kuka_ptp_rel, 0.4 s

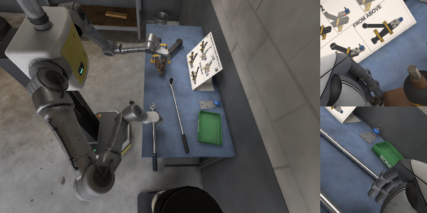R joints 43 69 -87 134 8 -62 90, 486 -227 145, 0 0 -100, 99 17 0, 43, tips 14 21 134, 25 81 135, 7 80 136, -11 81 131. L joints 11 24 -9 105 17 -75 18, 614 341 94, -1 -1 -100, -100 1 1, 10, tips 17 -38 134, 26 -64 135, 7 -64 134, -11 -45 62. Torso joints 873. Base. Camera 442 -614 1025, 10 49 -87, 99 -8 7

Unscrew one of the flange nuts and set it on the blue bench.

R: PTP_REL {A1 0.02, A2 -0.03, A3 -0.01, A4 0.09, A5 -0.01, A6 -0.13, A7 0.01}
R: GRIP(43.2)
L: PTP_REL {A1 5.75, A2 -10.67, A3 -1.79, A4 -9.62, A5 -30.19, A6 -17.37, A7 41.00}
L: GRIP(0.0)
L: SET_thumb({thumb_x -0.1, thumb_y -0.4, thumb_z 1.0})
L: SET_index({index_x -0.8, index_y -0.8, index_z 0.9})
L: SET_middle({middle_x 0.2, middle_y -0.9, middle_z 0.1})
